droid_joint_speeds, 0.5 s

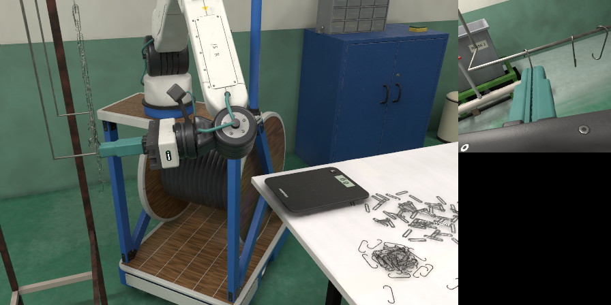R joints -44 46 89 -79 94 -45, 841 251 238, 54 -84 -8, -84 -54 0, 0. Camera 1320 714 535, -81 -39 -43, -43 90 0

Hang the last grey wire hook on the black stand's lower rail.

[-0.01, 0.00, 0.00, 0.01, 0.01, 0.00, 0.78]
